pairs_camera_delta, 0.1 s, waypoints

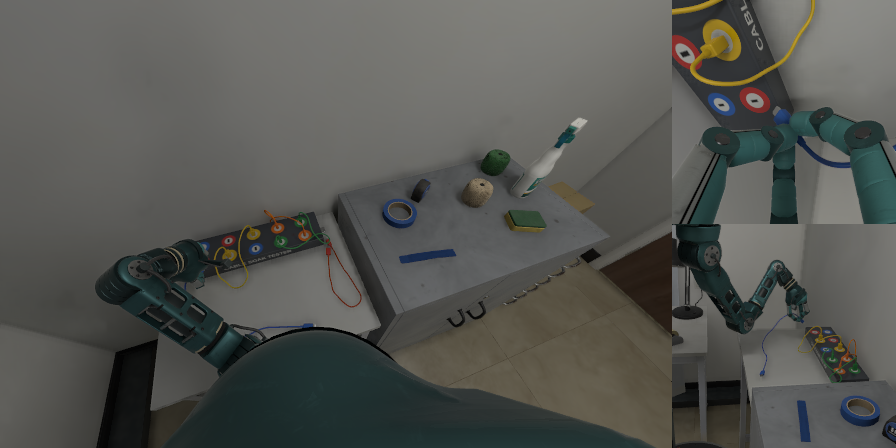R -374 124 640, -25 36 90, -51 74 -44, 4, tips 0 3 146, 12 7 151, -12 7 151. Base. Camera 712, 0 -61 -79

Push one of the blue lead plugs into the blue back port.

position x=-22 y=-13 z=+6 rotation rx=-3.8 ry=-3.4 rz=+1.4 grip=-4 thumb thumb_x=+0 thumb_y=+5 thumb_z=-3 index index_x=-19 index_y=-11 index_z=-12 middle middle_x=+19 middle_y=-11 middle_z=-12 | base forward=-1 left=+0 turn_left=+0.0
